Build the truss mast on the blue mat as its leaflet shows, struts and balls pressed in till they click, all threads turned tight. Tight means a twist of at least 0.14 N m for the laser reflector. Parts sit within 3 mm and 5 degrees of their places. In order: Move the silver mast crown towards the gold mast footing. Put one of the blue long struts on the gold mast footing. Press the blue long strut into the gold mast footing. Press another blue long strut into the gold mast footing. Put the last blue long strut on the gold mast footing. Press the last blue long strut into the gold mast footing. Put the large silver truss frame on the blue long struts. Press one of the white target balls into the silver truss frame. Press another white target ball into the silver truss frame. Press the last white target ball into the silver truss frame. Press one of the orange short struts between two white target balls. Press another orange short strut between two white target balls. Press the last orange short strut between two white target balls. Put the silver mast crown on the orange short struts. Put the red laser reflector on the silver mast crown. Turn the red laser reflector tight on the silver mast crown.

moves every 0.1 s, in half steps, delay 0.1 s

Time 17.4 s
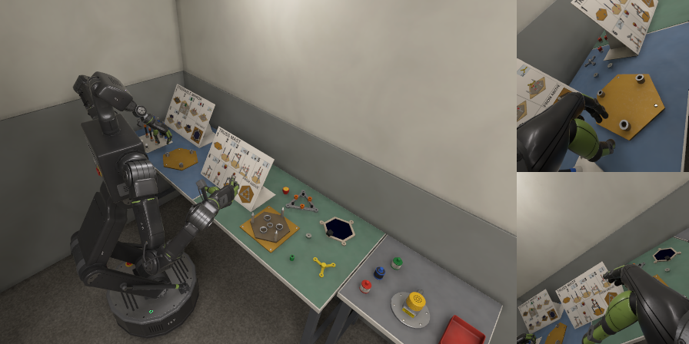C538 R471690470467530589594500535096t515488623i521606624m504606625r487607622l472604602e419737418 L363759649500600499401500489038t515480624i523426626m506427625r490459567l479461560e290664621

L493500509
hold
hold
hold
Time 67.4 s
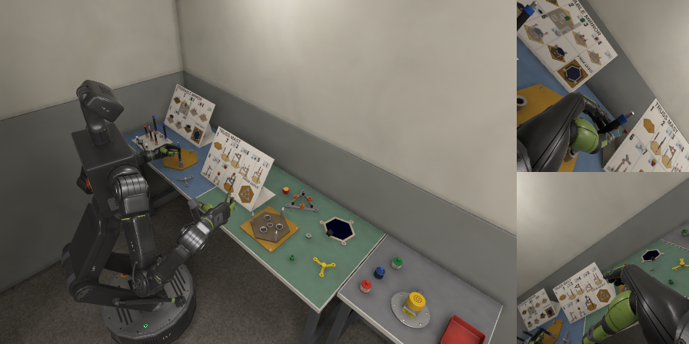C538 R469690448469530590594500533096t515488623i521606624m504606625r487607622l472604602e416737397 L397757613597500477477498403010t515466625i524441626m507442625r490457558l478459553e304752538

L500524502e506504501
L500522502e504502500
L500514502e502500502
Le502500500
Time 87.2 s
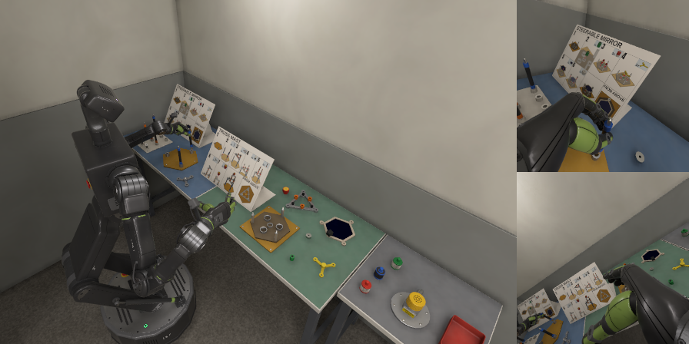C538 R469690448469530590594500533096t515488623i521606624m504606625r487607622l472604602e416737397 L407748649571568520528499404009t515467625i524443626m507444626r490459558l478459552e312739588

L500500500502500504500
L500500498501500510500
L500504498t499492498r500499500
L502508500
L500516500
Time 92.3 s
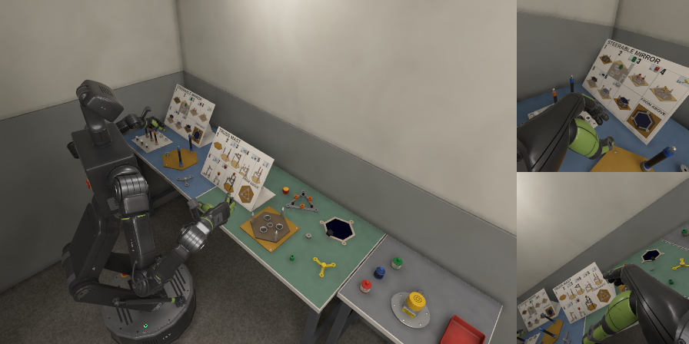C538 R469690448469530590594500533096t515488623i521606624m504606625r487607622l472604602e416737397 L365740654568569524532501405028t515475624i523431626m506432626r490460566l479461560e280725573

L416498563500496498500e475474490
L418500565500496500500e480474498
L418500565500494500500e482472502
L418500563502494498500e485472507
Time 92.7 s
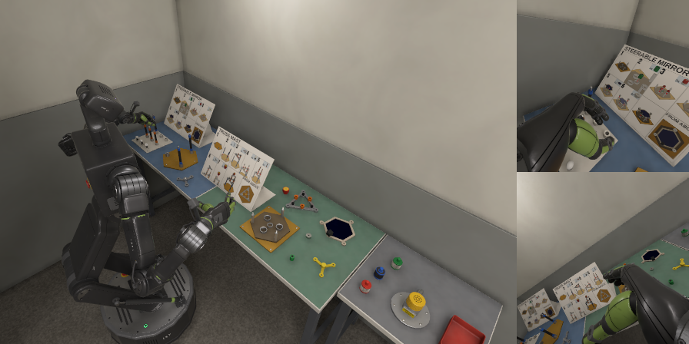C538 R469690448469530590594500533096t515488623i521606624m504606625r487607622l472604602e416737397 L347739668568569525535500406028t515475624i523431626m506432626r490460566l479461560e275719573

L420502566
L428504572500496498500
L451514580
L483528589500496498500
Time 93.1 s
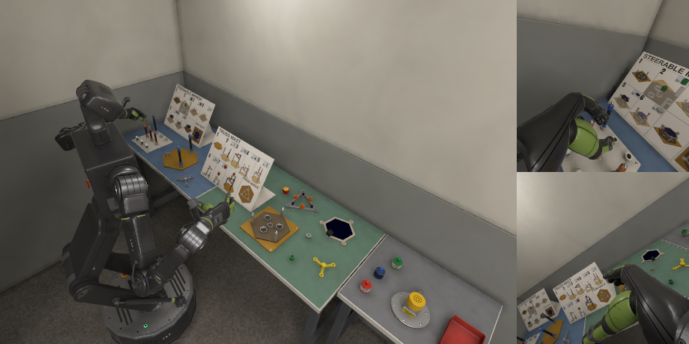C538 R469690448469530590594500533096t515488623i521606624m504606625r487607622l472604602e416737397 L329741685569567528538500407028t515475624i523431626m506432626r490460566l479461560e275713579

L505534585500496500500
L514530571500496500500e537476561
L512518545500496500500
L507506517
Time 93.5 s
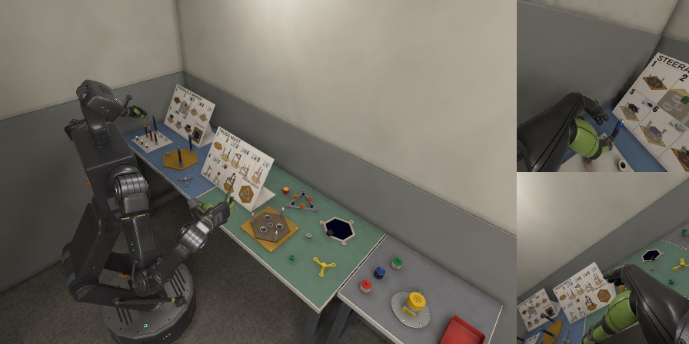C538 R469690448469530590594500533096t515488623i521606624m504606625r487607622l472604602e416737397 L330746700568567529540500408028t515475624i523431626m506432626r490460566l479461560e282708591

hold
hold
hold
hold
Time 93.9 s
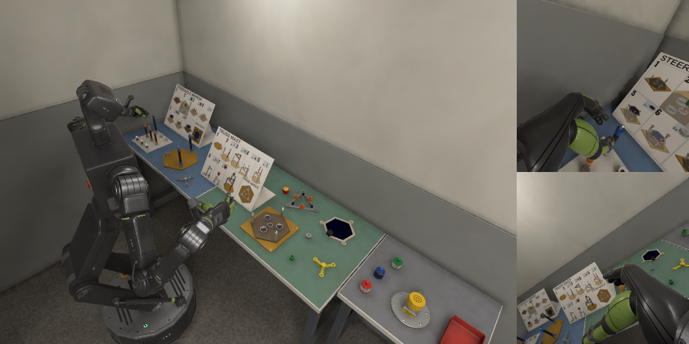C538 R469690448469530590594500533096t515488623i521606624m504606625r487607622l472604602e416737397 L330747701568567530540500409028t515475624i523431626m506432626r490460566l479461560e283708591

hold
L504500498
hold
L504498498
hold
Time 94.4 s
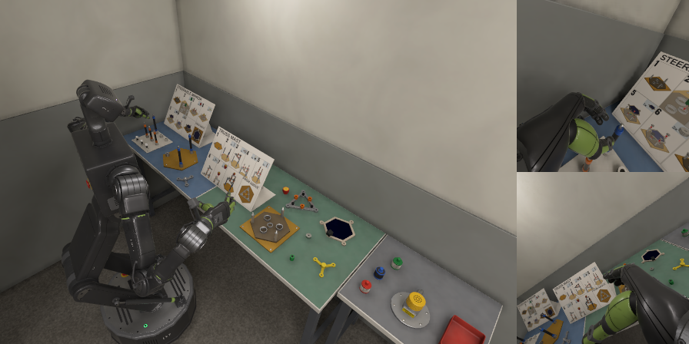C538 R469690448469530590594500533096t515488623i521606624m504606625r487607622l472604602e416737397 L330747700568567530540500409028t515475624i523431626m506432626r490460566l479461560e283709591

hold
L512508505
L521518508
L527520510
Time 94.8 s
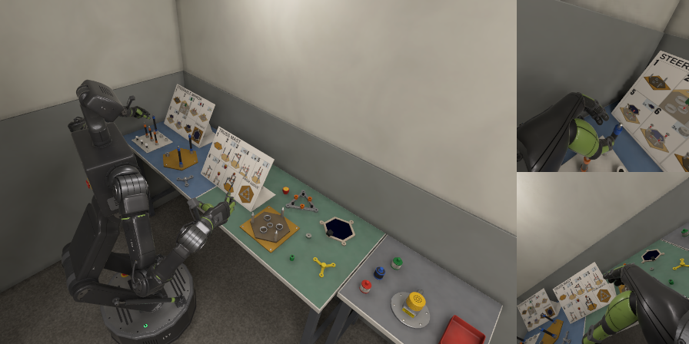C538 R469690448469530590594500533096t515488623i521606624m504606625r487607622l472604602e416737397 L332749701568567530540500409028t515475624i523431626m506432626r490460566l479461560e284709593

L527520510
L525520510
L523520508
L516510505
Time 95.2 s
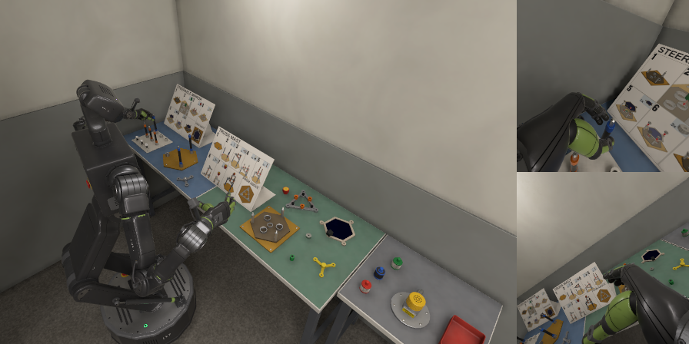C538 R469690448469530590594500533096t515488623i521606624m504606625r487607622l472604602e416737397 L337754703568567530540500409028t515475624i523431626m506432626r490460566l479461560e288710596

hold
hold
L500498498
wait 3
L500498498
hold
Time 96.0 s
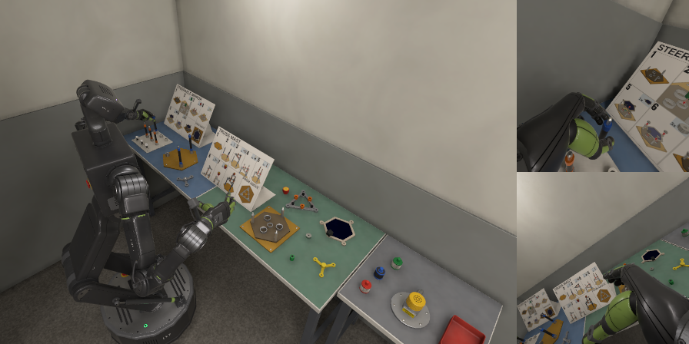C538 R469690448469530590594500533096t515488623i521606624m504606625r487607622l472604602e416737397 L338754704568567530541500409028t515475624i523431626m506432626r490460566l479461560e289710596

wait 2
Lt500495500i501506500m500506500
hold
Lt500495500i500507500m500506500
Lt500496500i500507499m500506499
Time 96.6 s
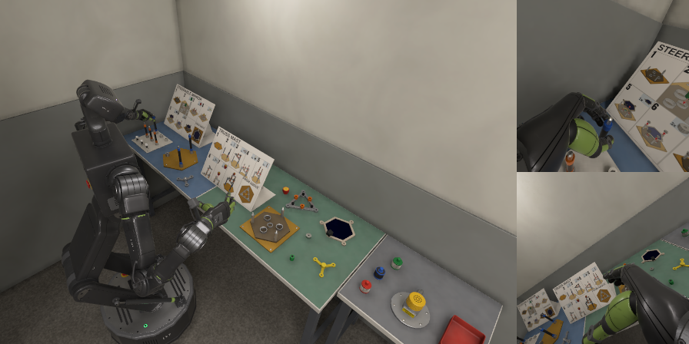C538 R469690448469530590594500533096t515488623i521606624m504606625r487607622l472604602e416737397 L338754704568567530541500409018t515470624i524437626m506437626r490460566l479461560e289710596

Lt500496500i500507500m500506500
Lt500496500i500506500m500506500
Lt499500500i500505500m500503500
Lt500498499i499502499m500502499
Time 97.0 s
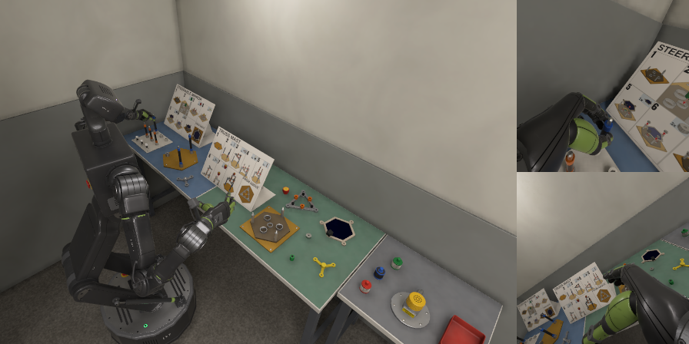C538 R469690448469530590594500533096t515488623i521606624m504606625r487607622l472604602e416737397 L338754704568567530541500409010t515468625i524444626m506442626r490460566l479461560e289710596

Lt500492498i499503499m500503498r500500499l500500499
Lt501489497m500503498r500500497l501500497
L500488500i499503499
L500466500i499504498m500504498r500500497l501499497
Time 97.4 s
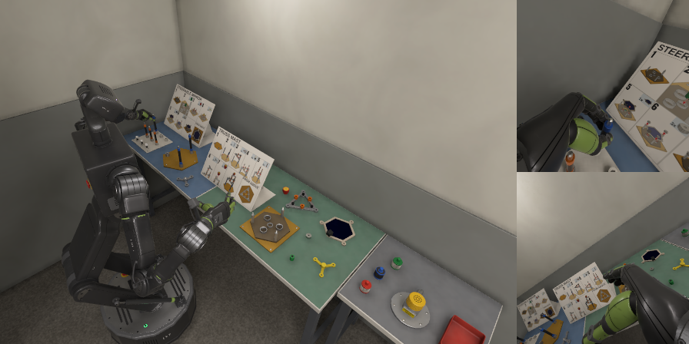C538 R469690448469530590594500533096t515488623i521606624m504606625r487607622l472604602e416737397 L338754704568567530541500409009t515467624i524444626m507443626r490460564l479461557e288710596

L502450500t501492498r500500497l500500497
L502444498r500500497
L509450491502502500500r500500497l500500498e486484495
L522458476502506500500
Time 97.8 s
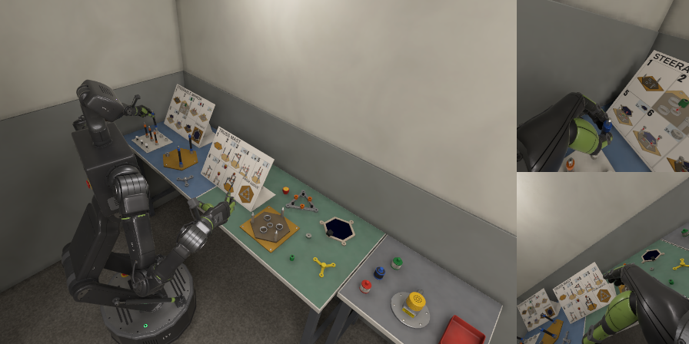C538 R469690448469530590594500533096t515488623i521606624m504606625r487607622l472604602e416737397 L338744704568567530541500409008t515467624i523445625m507443625r490460561l479461555e286707596

L540472457500512500500
L557488439500518500500i500503499r500499498l500499499
L568498425500520500500
L571502420500522500500e486514477
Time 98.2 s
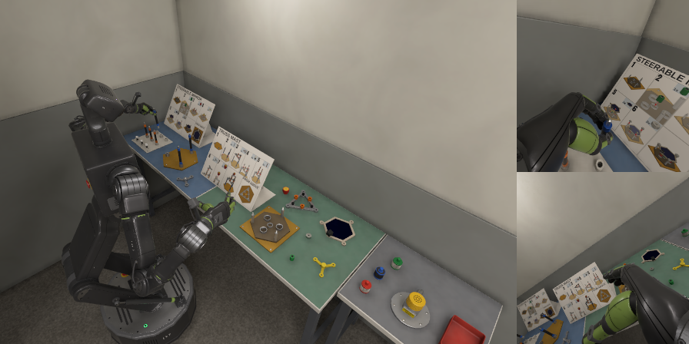C538 R469690448469530590594500533096t515488623i521606624m504606625r487607622l472604602e416737397 L348740693571567523531500405008t515467624i524445625m507443625r490459559l479460553e283710591

L565500417500524500500t500492498r499499499l500499499
L560500413500524500500
L552502408498522500500
L544502405498522500500e479508468
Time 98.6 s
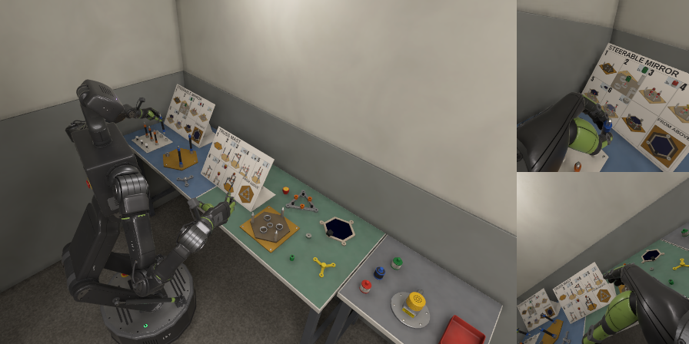C538 R469690448469530590594500533096t515488623i521606624m504606625r487607622l472604602e416737397 L361741674573567512515500401008t515467624i524445625m507443625r490458557l478459552e280713585

L536502403500524500500
L528502400500524500500
L524502402500522500500
L522504409500520500500
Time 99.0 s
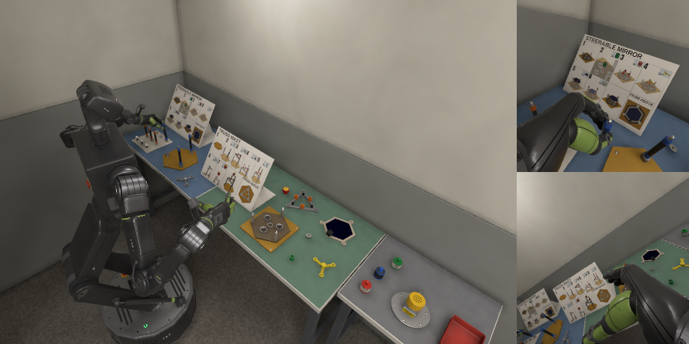C538 R469690448469530590594500533096t515488623i521606624m504606625r487607622l472604602e416737397 L368742652574567499499500400008t515467624i524445625m507443625r490458557l478459552e275715576

L518514431498516500500e484496475
L511528461498510500500
L505530484
L502518498
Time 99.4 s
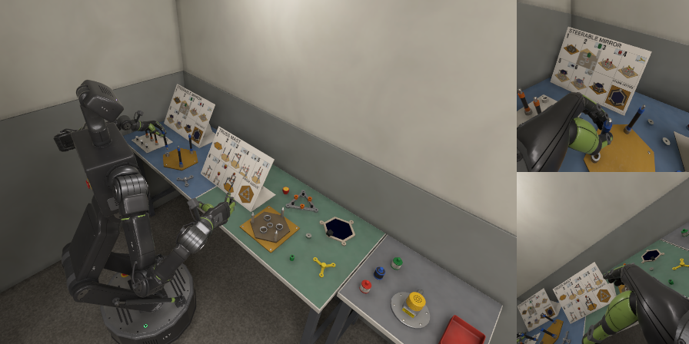C538 R469690448469530590594500533096t515488623i521606624m504606625r487607622l472604602e416737397 L371746639574567492490500401008t515467624i524445625m507443625r490458557l478459552e273716572

hold
hold
hold
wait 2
L500498504
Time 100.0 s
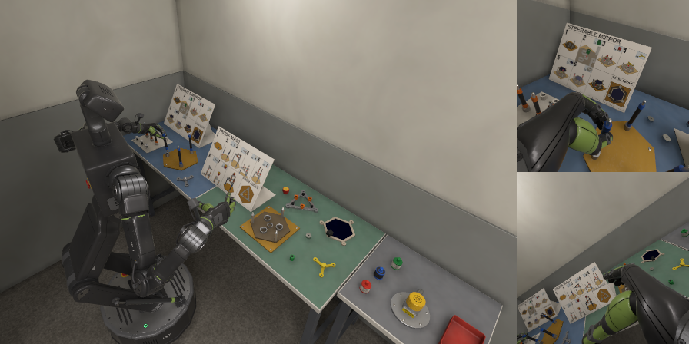C538 R469690448469530590594500533096t515488623i521606624m504606625r487607622l472604602e416737397 L371747639574567492489499401008t515467624i524445625m507443625r490458557l478459552e273716572

hold
L502500502
L502500500
hold
L502500500500500502500
L504502500496500506500t501491498i499502500r500499500
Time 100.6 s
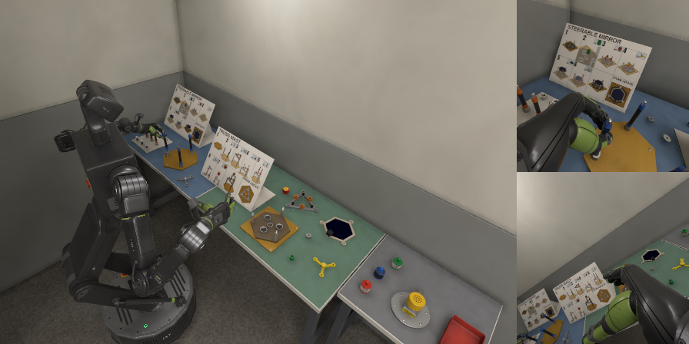C538 R469690448469530590594500533096t515488623i521606624m504606625r487607622l472604602e416737397 L371747640574567492489499401008t515467624i524445625m507443625r490458557l478459552e273716572

L508504501493500509500
L506506502495500508500
L502508500498500504500
L500516500
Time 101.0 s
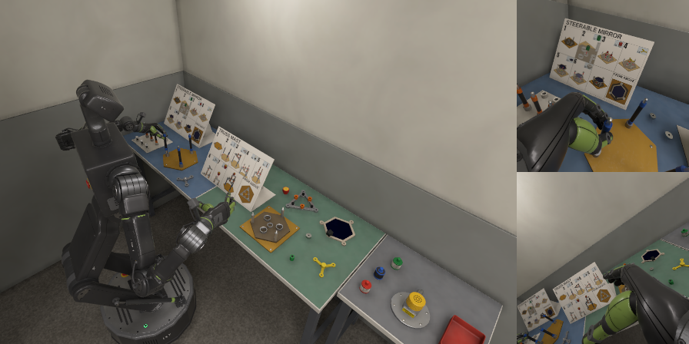C538 R469690448469530590594500533096t515488623i521606624m504606625r487607622l472604602e416737397 L372748640570570489490496401009t516467625i524444626m507442625r490458557l478459552e274715575

L500522500
L502524500
L500528500i499504498
L500520502
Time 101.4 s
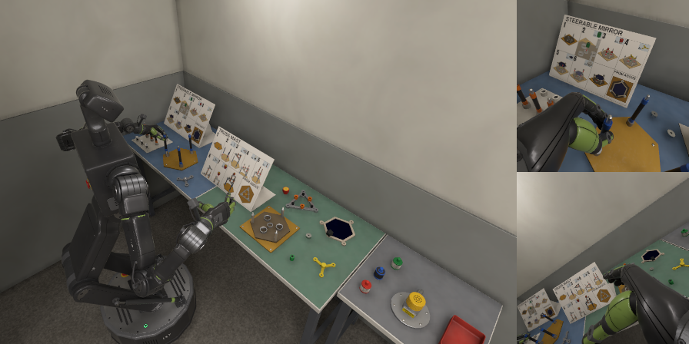C538 R469690448469530590594500533096t515488623i521606624m504606625r487607622l472604602e416737397 L372752639570570489489496401007t517466625i523445626m507442625r490458557l478459552e275717574

hold
L502504500t499496499i500501500m499505499
hold
L500500500t498496498i500501500
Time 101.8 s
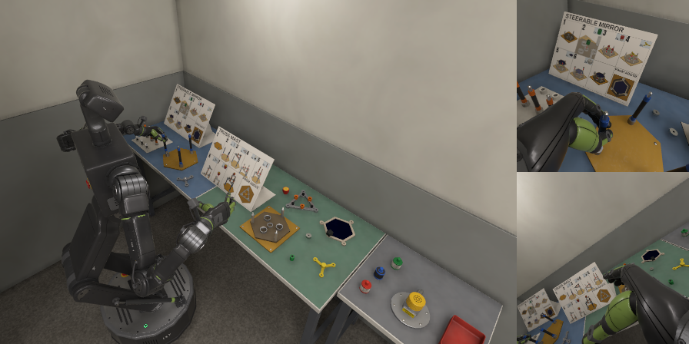C538 R469690448469530590594500533096t515488623i521606624m504606625r487607622l472604602e416737397 L372754640570570489489496401003t517463624i523448624m507443626r490458557l478459552e275717574

L500490500t498495498i500501500
L500478500i500501500m500506498
L502470500t499498500m500503499l501500501
L502470500r500500501
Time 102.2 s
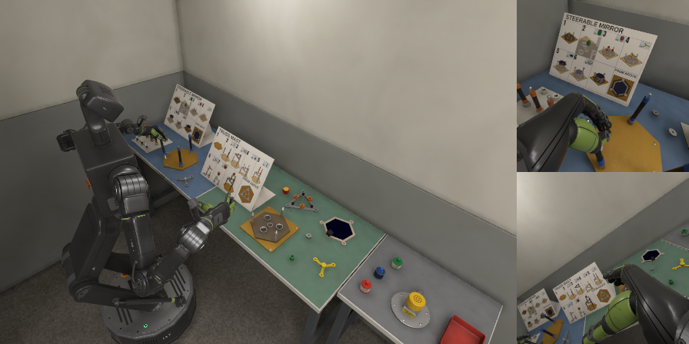C538 R469690448469530590594500533096t515488623i521606624m504606625r487607622l472604602e416737397 L372750640570570489490495401000t515460623i523449625m506448624r490458557l478459552e274716574

L502482502t500499500m500501500
Lt500499501i501501501m500502501r500502508l500502507
hold
Lt500498501
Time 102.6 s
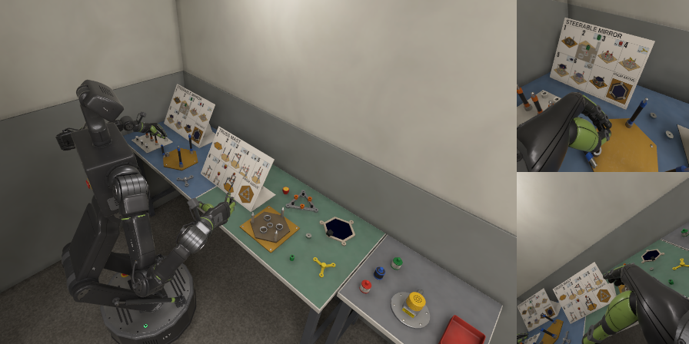C538 R469690448469530590594500533096t515488623i521606624m504606625r487607622l472604602e416737397 L372748640570570489490495401000t515460624i524449625m506449625r490459562l479461556e274716575

L500498500
Lt500497499i499502499m500502499
L500504500499492506500t500499499i499500499m500500499
L498508504499478512500t500505500i501492501m500493500
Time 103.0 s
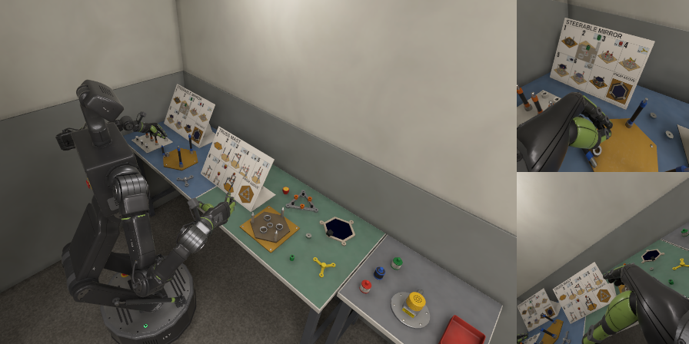C538 R469690448469530590594500533096t515488623i521606624m504606625r487607622l472604602e416737397 L372748640570571490490495401000t515459624i524450625m506449625r490460566l478461560e274716575

L495512508497464518500t500510500i502487500m500488500
L493514509496456522500t500511500i500488500m500487500e531532517
L493516511494452524500m500492500e537522533
L495516512490450523500e544514548
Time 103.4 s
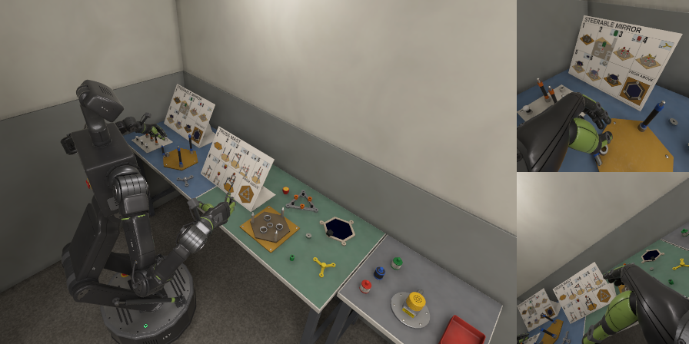C538 R469690448469530590594500533096t515488623i521606624m504606625r487607622l472604602e416737397 L370752642558581508522493403019t515470624i524437625m506436625r490460566l478461560e281723577

L495516514488450523500
L495518514486450523500i500499500
L495518514482450521500
L493516513480450518500
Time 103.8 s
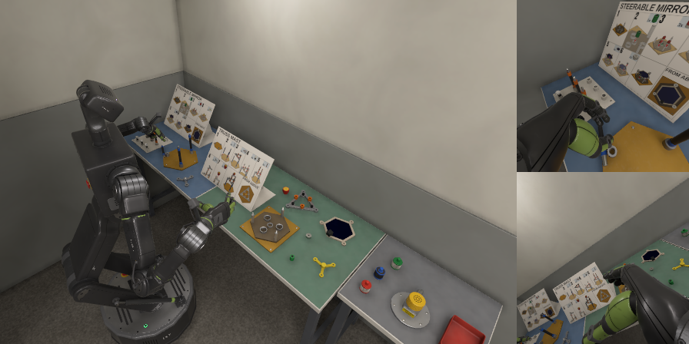C538 R469690448469530590594500533096t515488623i521606624m504606625r487607622l472604602e416737397 L368755645542589518554491416021t515471624i524435625m506435625r490460566l478461560e293725589

L493518513479450516500
L493518513479452516500
L495518514477452514500e572508532
L497520514475452510500e548462552
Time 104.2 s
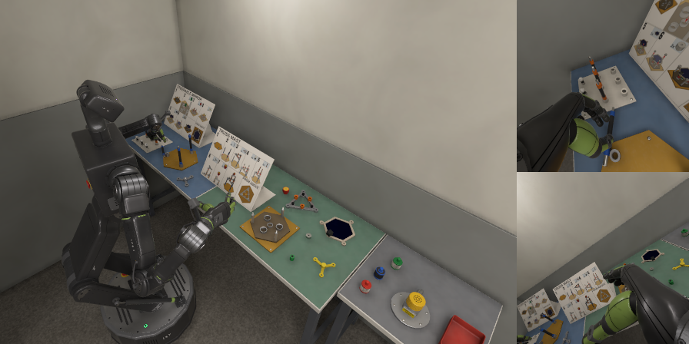C538 R469690448469530590594500533096t515488623i521606624m504606625r487607622l472604602e416737397 L365760648522596515585489448021t515471624i524435625m506435625r490460566l478461560e309728597

L495520514475452508500e529426565
L489516517475450506500e527424558
L487516517474450502500e531446541
L489516517472452500500e534464529
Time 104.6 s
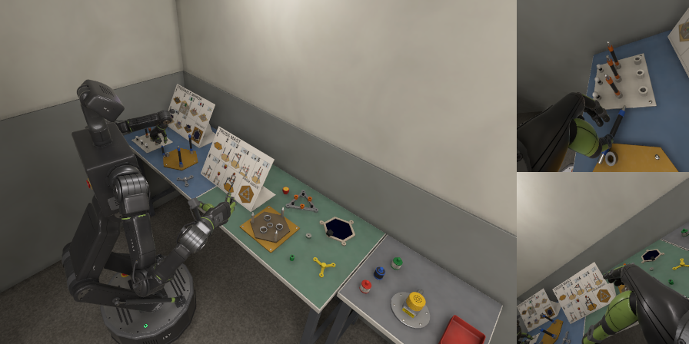C538 R469690448469530590594500533096t515488623i521606624m504606625r487607622l472604602e416737397 L362764651514599504598486485021t515471624i524435625m506435625r490460566l478461560e315714609

L489516517474452498500e534476521
L489518515476452496500e533486515
L489516513478458494500e529494508
L491514511483466493500e524498506
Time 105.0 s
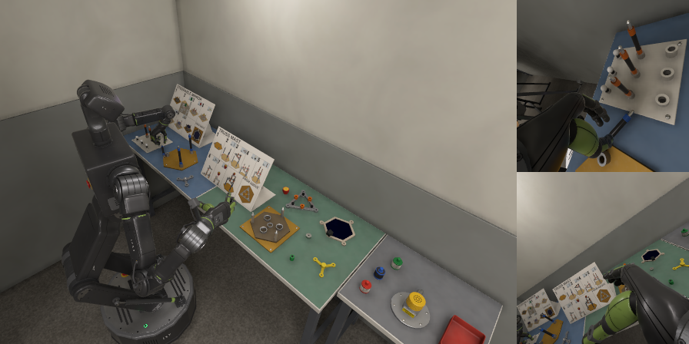C538 R469690448469530590594500533096t515488623i521606624m504606625r487607622l472604602e416737397 L360768654517598493597485519021t515471624i524435625m506435625r490460566l478461560e323711612

L493508507488478495500
hold
L500496498500498500500
L500496498
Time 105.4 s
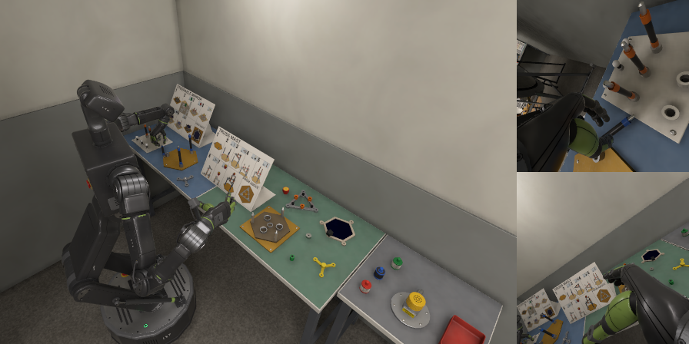C538 R469690448469530590594500533096t515488623i521606624m504606625r487607622l472604602e416737397 L359770655521597489593484533021t515471624i524435625m506435625r490460566l478461560e325711612

hold
L498508498
L496522496502498500500
L499528494
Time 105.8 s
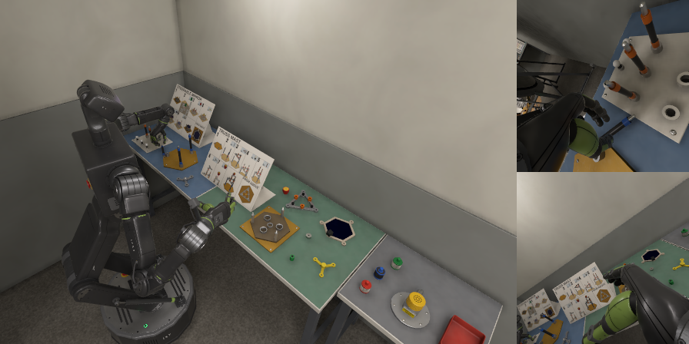C538 R469690448469530590594500533096t515488623i521606624m504606625r487607622l472604602e416737397 L359771655521597490593484534021t515471624i524435625m506435625r490460566l478461560e324712612

L501524494502498500500
L502520496
L504520496
L504520496
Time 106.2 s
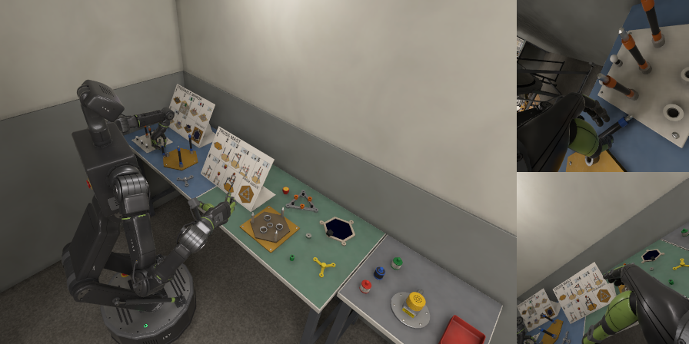C538 R469690448469530590594500533096t515488623i521606624m504606625r487607622l472604602e416737397 L359776654521597491592483535021t515471624i524435625m506435625r490460566l478461560e325714611

L502518498
L502512498
hold
hold
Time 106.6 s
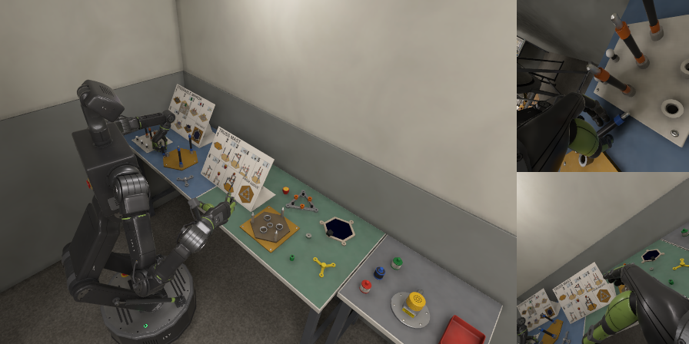C538 R469690448469530590594500533096t515488623i521606624m504606625r487607622l472604602e416737397 L360780654521597491592484534021t515471624i524435625m506435625r490460566l478461560e326715611

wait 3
L498498498
hold
hold
Lt500499500i500502500m500502500
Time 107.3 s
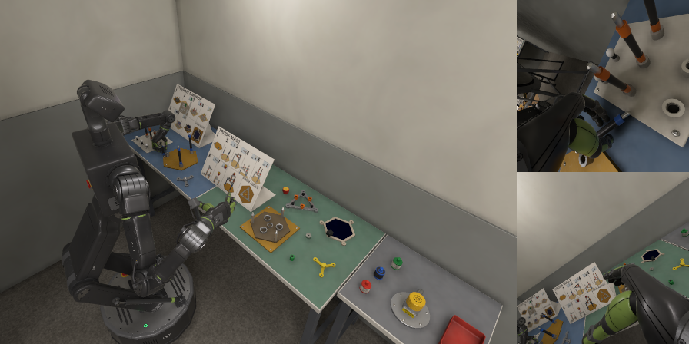C538 R469690448469530590594500533096t515488623i521606624m504606625r487607622l472604602e416737397 L360780654521597491592484534020t515471624i524436625m506436625r490460566l478461560e326715611

Lt500496500i500504500m500504500
Li500505500m500504500
Lt500496500i500505500m500504500
Lt500497500i500505500m500504500
Lt500499500i500505500m500504500
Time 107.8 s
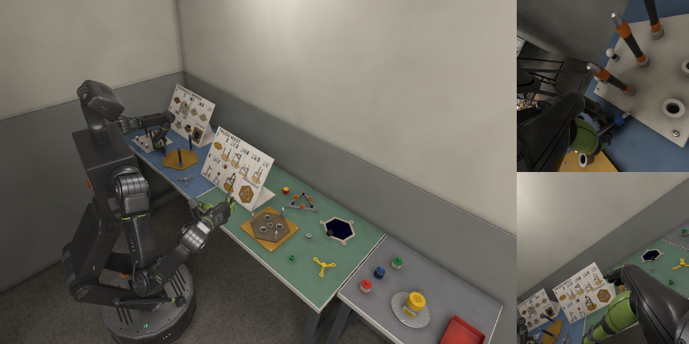C538 R469690448469530590594500533096t515488623i521606624m504606625r487607622l472604602e416737397 L360780654521597491592484534012t515468624i524441626m506441625r490460566l478461560e326715611

Li500501500m500501500
Lt500495499i499502499m500501499r500500499l501500499
Lt501493498r500500497l501500497
Lt501492498i499503499m500502499
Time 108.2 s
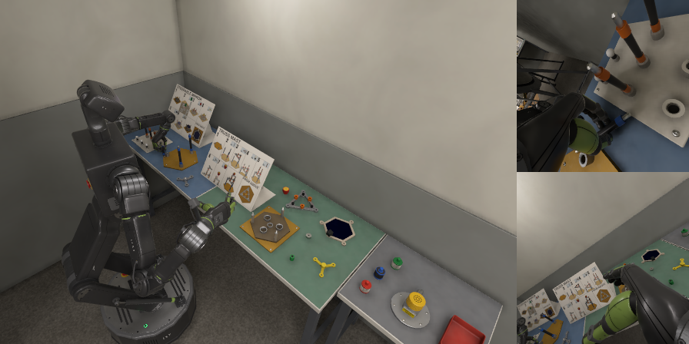C538 R469690448469530590594500533096t515488623i521606624m504606625r487607622l472604602e416737397 L360780654521597491592484534011t515467624i524442626m506441625r490459565l479461558e326715611

Lt501494498m500503499r500500497
Lr500500497l500500498
Ll500499498
Lt500494499r500499498l500499498
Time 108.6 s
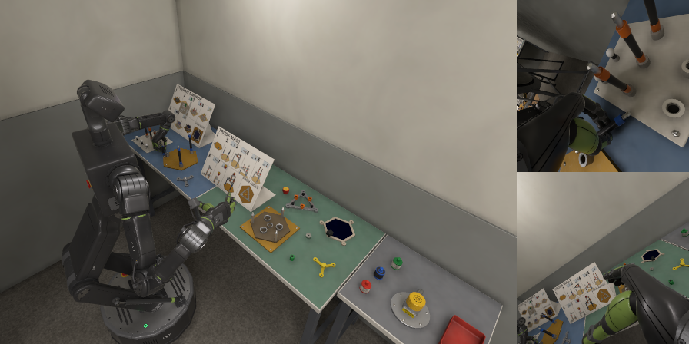C538 R469690448469530590594500533096t515488623i521606624m504606625r487607622l472604602e416737397 L360780654521597491592484534010t515467624i524442626m507441625r490460561l479461555e326715611

hold
hold
L498490500
L494478499
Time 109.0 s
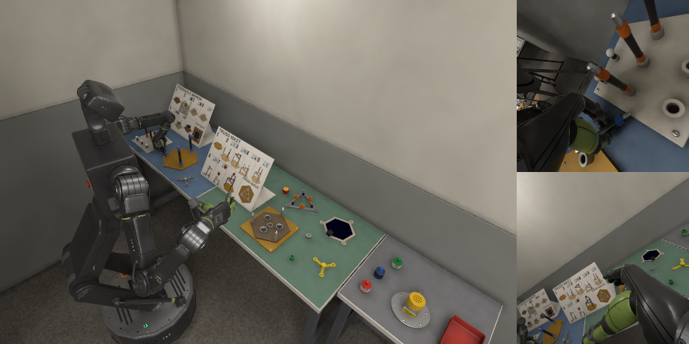C538 R469690448469530590594500533096t515488623i521606624m504606625r487607622l472604602e416737397 L360779654521597491592484534010t515467624i524442626m507441625r490459560l478460554e326715611

L492468501
L492466503
L496464504
L498464504
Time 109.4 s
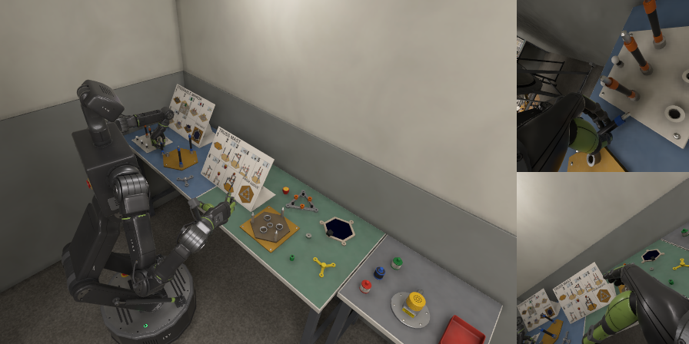C538 R469690448469530590594500533096t515488623i521606624m504606625r487607622l472604602e416737397 L358772654521597491592483535010t515467624i524442626m507441625r490459560l478460554e323712611

L506466504506506504500
L516472503513514507500
L524476504521520508500
L530478505525524508500
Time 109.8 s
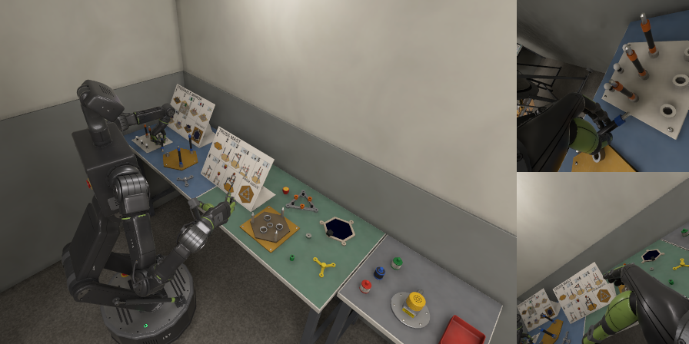C538 R469690448469530590594500533096t515488623i521606624m504606625r487607622l472604602e416737397 L361767656516599498596485525010t515467624i524442626m507441625r490459560l478460554e323710612

L532480505527524508500
L532480505528524506500
L532480505528526504500
L532480505528526502500
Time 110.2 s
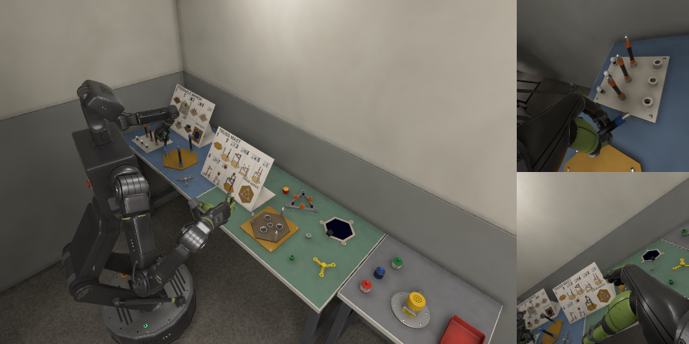C538 R469690448469530590594500533096t515488623i521606624m504606625r487607622l472604602e416737397 L368763658512598515599487503010t515467624i524442626m507441625r490459560l478460554e324710613

L530480505528524500500e496490504
L530480505528524500500
L530480506526526498500
L530480506526526496500
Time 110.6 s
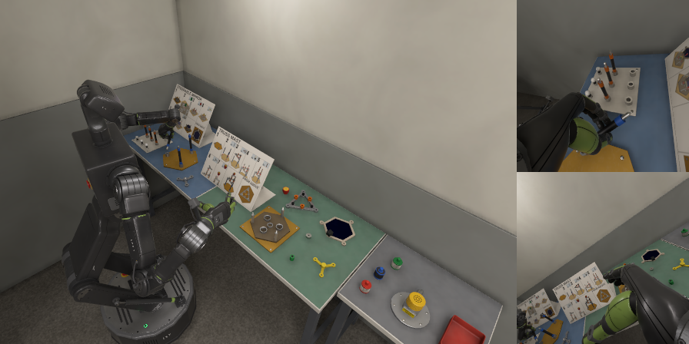C538 R469690448469530590594500533096t515488623i521606624m504606625r487607622l472604602e416737397 L375759660517593532598489481010t515467624i524442626m507441625r490459560l478460554e323709613

L528482504526524496500
L528482504529524494500
L526480504527526492500
L526480504527526490500
